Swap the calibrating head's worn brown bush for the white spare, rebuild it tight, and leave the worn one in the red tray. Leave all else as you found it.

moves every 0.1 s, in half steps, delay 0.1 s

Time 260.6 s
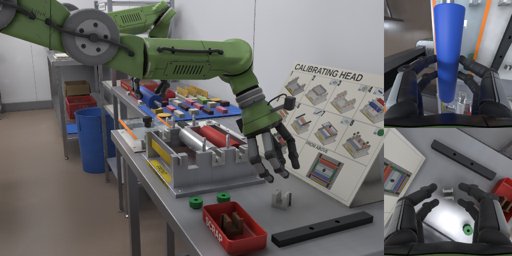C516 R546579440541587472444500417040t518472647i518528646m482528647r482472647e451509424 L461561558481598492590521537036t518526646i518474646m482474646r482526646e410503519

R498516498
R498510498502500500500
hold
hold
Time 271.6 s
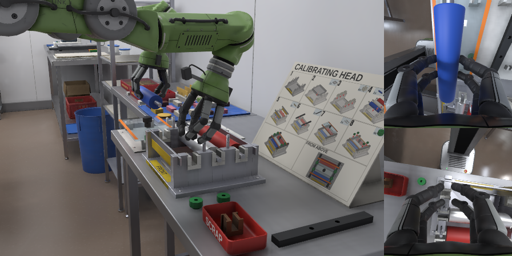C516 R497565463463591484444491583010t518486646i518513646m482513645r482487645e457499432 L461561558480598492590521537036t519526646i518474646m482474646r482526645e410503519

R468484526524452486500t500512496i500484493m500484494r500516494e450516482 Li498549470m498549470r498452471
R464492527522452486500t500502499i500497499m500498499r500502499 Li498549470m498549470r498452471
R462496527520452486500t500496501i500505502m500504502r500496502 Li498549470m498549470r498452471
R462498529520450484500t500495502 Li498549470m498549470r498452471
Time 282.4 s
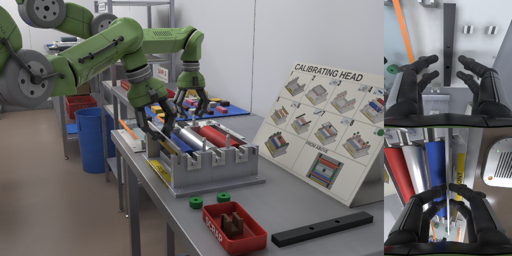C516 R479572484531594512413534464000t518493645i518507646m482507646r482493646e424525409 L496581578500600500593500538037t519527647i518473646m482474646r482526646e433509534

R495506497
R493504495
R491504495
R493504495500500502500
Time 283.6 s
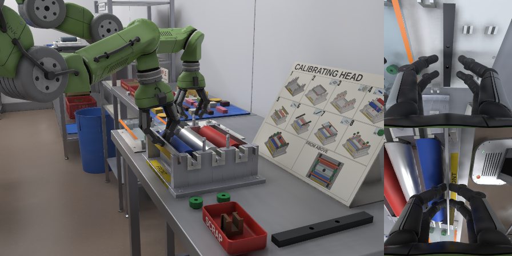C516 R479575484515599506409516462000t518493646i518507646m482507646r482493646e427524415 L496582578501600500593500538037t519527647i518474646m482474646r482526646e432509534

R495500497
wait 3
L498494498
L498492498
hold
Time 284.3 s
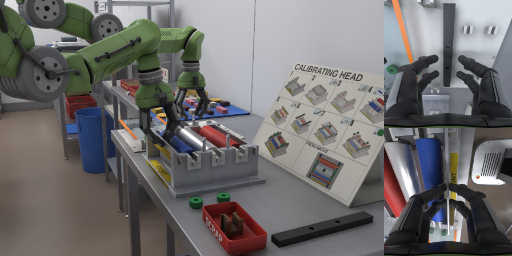C516 R479575484515599506409516462000t518493646i518507646m482507646r482493646e428524416 L496581578500600500593500538037t519527647i518474646m482474646r482526646e432509534

hold
hold
R495506497502500498500
R496510499503500495500
R495512497
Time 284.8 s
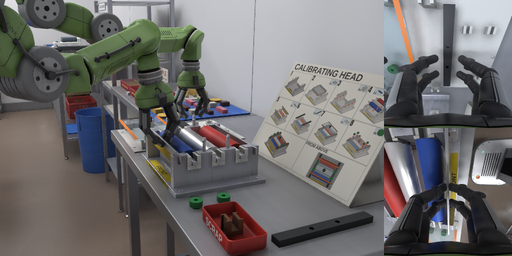C516 R479576484516599506409517462000t518493646i518507646m482507645r482493646e427524415 L496581578500600500593500538037t519527647i518474646m482474646r482526646e432509534

R497512496500502498500t500519489i500473484m500473483r500529482
R495508497t500507497i500490496m500490496r500511496
R493502497500500500500t500499500i500501500m500501500r500499500
Rm500501500
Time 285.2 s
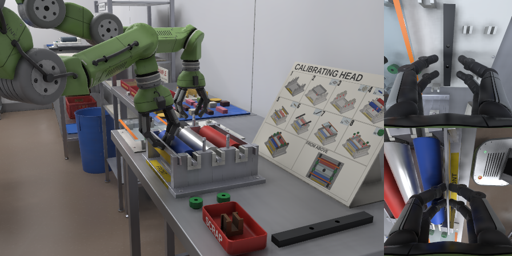C516 R479577484518598506409519463000t518492646i518507646m482507646r482492646e427525415 L496581578500600500593500538037t519527647i518474646m482474646r482526646e432509534

R493500495t500499499i500502500m500502500r500499499
R495498495t500499499i500502500m500502500r500499499
R495496497t500498499i500504500m500504500r500498499
R498496498
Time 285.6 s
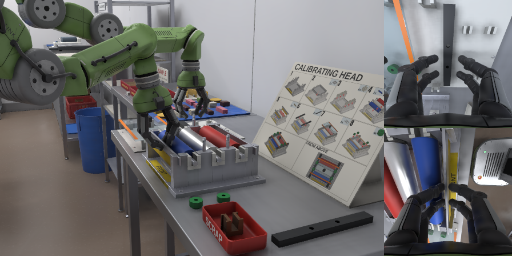C516 R478577484518598507409519463005t518488646i518509646m482509646r482488647e427525414 L496581578500600500593500538037t519527647i518474646m482474646r482526646e432509534

Rt500500499
Rr500501499
hold
Rt500501499
hold
Rt500501500r500501500
R499498496
Rt500501500
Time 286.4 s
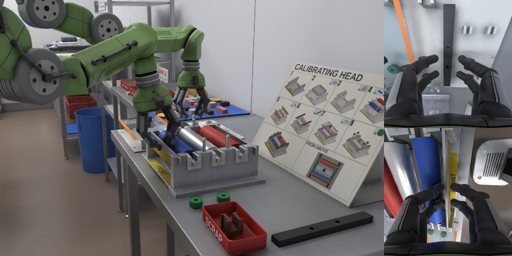C516 R478577484518598507409519463010t518487645i518512646m482512646r482486646e427525414 L496581578500600500593500538037t519527647i518473646m482474646r482526646e432509534

hold
Rt500501500
hold
R498482498t500494500i500507500m500507500r500493500
R498448498t500485501i500513501m500513501r500487501
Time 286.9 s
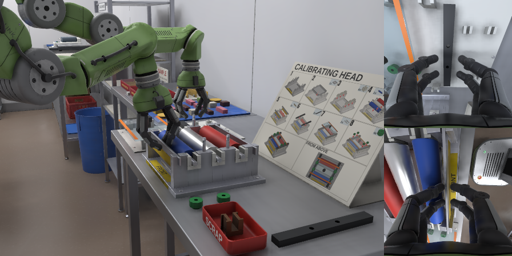C516 R478577484517598507409519463010t518487646i518512646m482512646r482486646e427525414 L496581578500600500593500538037t519527647i518473646m482474646r482526646e432509534

R508428490502508502500i500513501m500513501r500487501
R524424475503524506500t500492501
R547440457503536508500
R570470439503540508500i500502500m500502500r500499500
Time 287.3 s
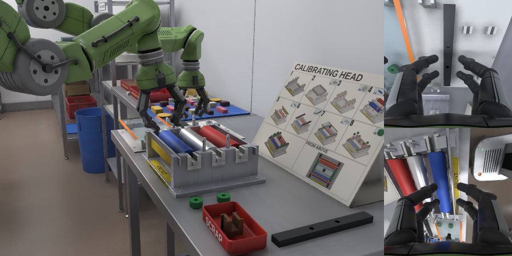C516 R482562480516598507405517474037t518473647i518525647m482525647r482474647e428521415 L496581578501600500593500538037t519527647i518474646m482474646r482526646e432509534

R585492428503542508500
R588498424503542506500e526490510
R588498424501540506500
R588498424501540506500
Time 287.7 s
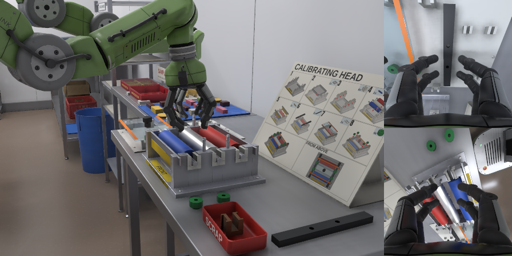C516 R500560465512599506401512505038t518473647i518527647m482527647r482473647e432519417 L496581578500600500593500538037t519527647i518473646m482474646r482526646e433509534

R588502424501540504500
R586506424501540504500
R584514424501540504500
R584526426501542504500
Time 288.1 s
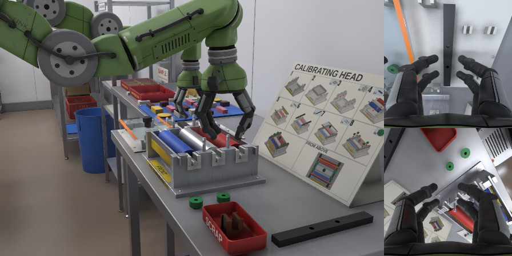C516 R520561449508600504406507534038t518473647i518527647m482527647r482473647e443518419 L496581578501600500593500538037t519527647i518473646m482474646r482526646e432508534

R582536427499542504500
R581542429499540504500
R581544429498540502500
R581544429498540502500
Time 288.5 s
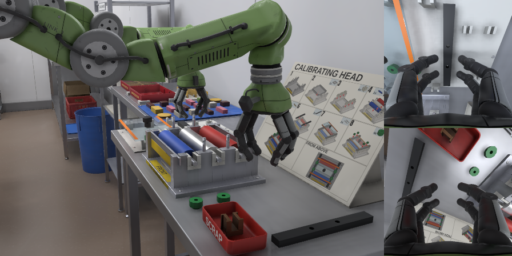C516 R538569433504600502421502561038t518473647i518527647m482527647r482473647e458518419 L496581578501600500593499538037t519527647i518474646m482474646r482526646e432509534

R579544431500540502500
R576542434500540502500
R565536442498540502500
R549526457496538501500
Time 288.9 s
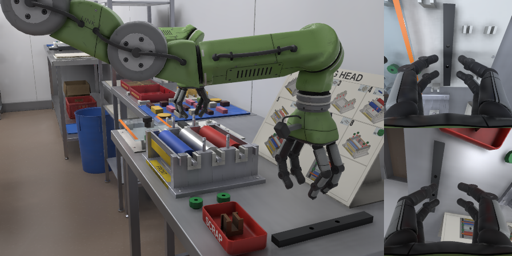C516 R555579419500600501443499582038t518473647i518527647m482527647r482473647e475514415 L496581578501600500593499538037t519527647i518474646m482474646r482526646e432509534

R530516474498530500500
R512506488500516498500
R503500495500506498500
hold
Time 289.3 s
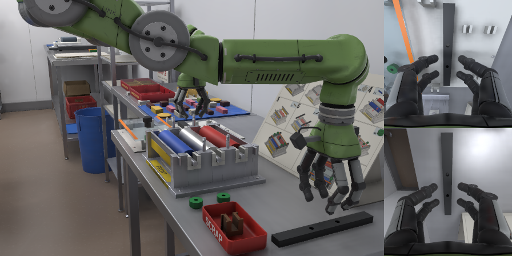C516 R561582413499600500459500591038t518473647i518527647m482527647r482473647e484510413 L496581578500600500593500538037t519527647i518474646m482474646r482526646e432509534

hold
hold
hold
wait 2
R494498501 L496498501
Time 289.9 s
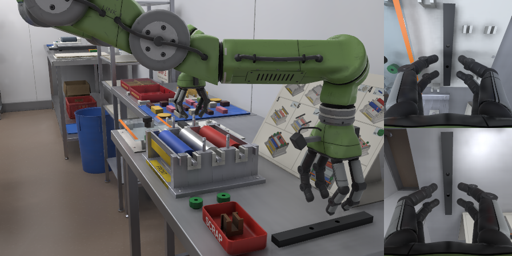C516 R561582413500600500459500591038t518473647i518527647m482527647r482473647e485510413 L496581578500600500593500538037t519527647i518473646m482474646r482526646e432509534

hold
hold
hold
R498514500 L498516500
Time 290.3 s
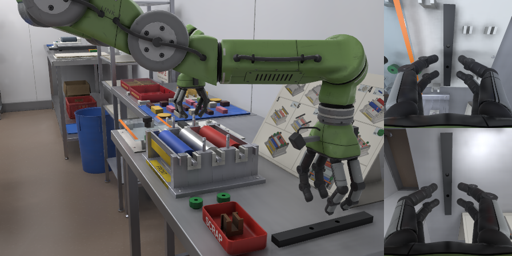C516 R561582414500600500459500591038t518473647i518527647m482527647r482473647e484510413 L496581578500600500593500538037t519527647i518473646m482474646r482526646e432509534

R498530498500502500500 L496534501
R496538499 L496542501500500502500
R498540500 L496542503
R496538501500500498500 L496538501
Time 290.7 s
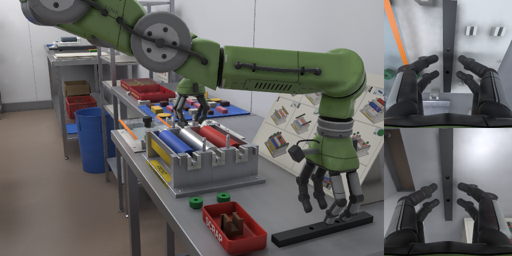C516 R561589413499600500460500592038t518473647i518527647m482527647r482473647e485510413 L496588578499600500593501537037t519527647i518473646m482474646r482526646e433509535

R498530498t500503500i500497500m500497500r500503500 L496530499t500497499i500502500m500502500r500498500
R496518499t500506500i500495500m500495500r500505500 L498518498t500494499i500504500m500504500r500496500
R498508498i500495500m500495500r500505500 L496510499t500495500i500504500m500504500r500496500
Rt500506500i500495500m500495500r500505500 Lt500496500i500504500m500504500r500496500
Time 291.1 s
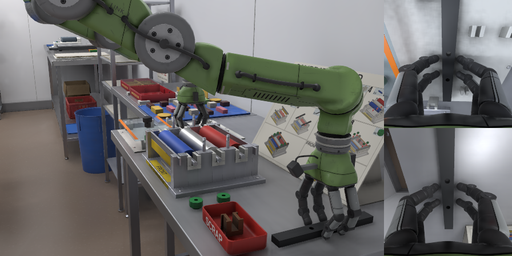C516 R561596413500600500460500592031t518477647i518524647m482524647r482476647e487511413 L496594578499600500593501537031t519523646i518476646m482476646r482524646e435510536

R496500501t500506500i500495500m500495500r500505500 L498500498t500496500i500504500m500504500r500496500
Rt500506500i500495500m500495500r500505500 Lt500496500i500504500m500504500r500496500
Rt500501500i500495500m500495500r500505500 L498500498500502500500t500496500i500504500m500504500r500496500
Ri500499500m500499500r500502500 Lt500499500i500504500m500504500r500496500
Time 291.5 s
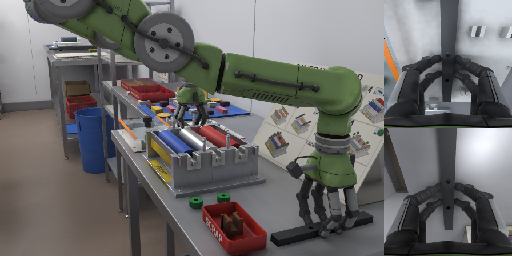C516 R561596413500600500460500592021t518482647i518520647m482519647r482481647e487511413 L496595578500600500593500537022t519518646i518480646m482480646r482520646e435511536

Rt500512495i500485494m500485494r500515494 L498500498500500500500t500501500i500499500m500499500r500496500
Rt500523490i500471486m500471486r500529486 Lt500495498i500507498m500507498r500493498
Rt500529484i500461477m500461477r500539477 Lt500483494i500522491m500522491r500479491
Rt500528485m500462478r500537478 Lt500475487i500535481m500535481r500466481
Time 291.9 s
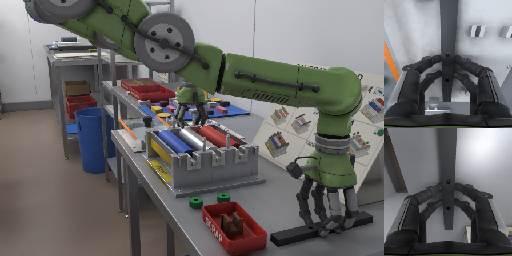C516 R561596413500600500460500592018t518484646i518518646m482518646r482483646e487511413 L496595578500600500593500537020t519518646i518481646m482481646r482518646e435511536

Lt500473486i500538478m500538478r500463478
R496496499r500536479 L498496500m500537479r500464479
R496480499t500526486 L498484500i500537479
R498456500 L498470500
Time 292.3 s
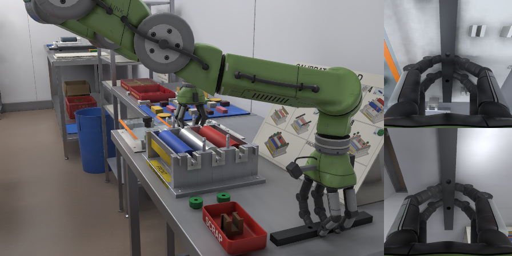C516 R561596413500600500460500591017t519485646i518518646m482517646r482484646e486511413 L496595578499600500593501537017t519516646i518482646m482483646r482516645e435511536

R498432500 L496452499
R496414501 L496434499
R496396499 L498412500
R496390501500502502500 L498398498500494500500
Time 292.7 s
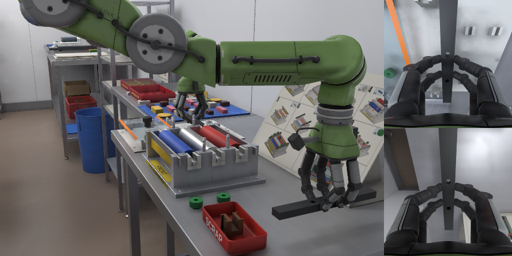C516 R561580413501600500460501592017t519485646i518518646m482517646r482484646e483511413 L496583578500600500593500537017t519516645i518482646m482483646r482516645e433510535

R486400515 L496396491500470500500
R471422532e486478515 L497404474498446500500
R451454555e466496524 L495436440498434502500
R432482575e450516529 L492470408498430502500
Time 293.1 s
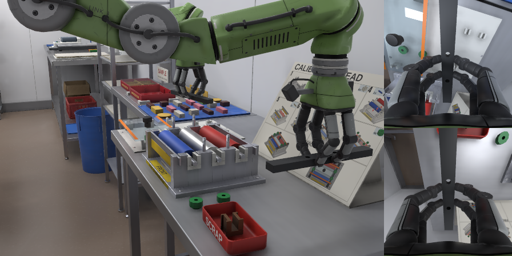C516 R557561418501600500460500592017t519485646i518518646m482517646r482484646e480507414 L496562574501600501579499561017t519516645i518482646m482483646r482516645e431505532

R422498585498502502500e443526532 L488492386498430500500
R420498587e442520530 L489496378500430500500
R420498587 L488500376498430502500
R420500587 L491500378498430502500
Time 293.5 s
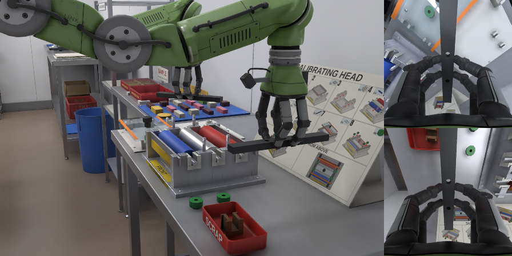C516 R540560437501600499461501592017t519485646i518518646m482517646r482484646e467512420 L494560550501600501537499593017t519516645i518482646m482483646r482516645e424510520

R420502589 L493500379498432500500
R420502589500502502500 L492502388498432500500
R422500587 L493510414498434500500
R427502580 L494516442498442500500
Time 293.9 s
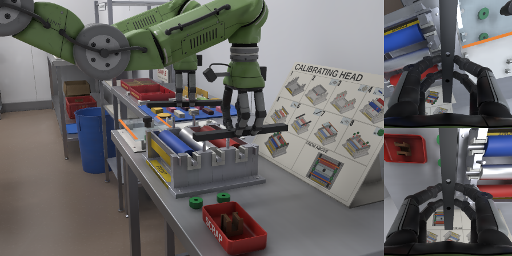C516 R523560456501600499462501593017t519485646i518518646m482517646r482484646e456515425 L492560525500600501486499599017t519516645i518482646m482483646r482516645e419516510

R444508561 L494512468498462500500
R464516539 L496506487498480500500
R479512522
R490504510
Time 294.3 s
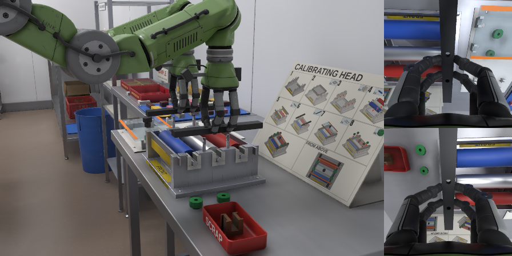C516 R513562468500600499462501593017t519485646i518518646m482517646r482484646e450518428 L491563519500600500462500592017t519516645i518482646m482483646r482516645e418519508

R494502501502500500500 L500498498
R498500498
R498498498
hold
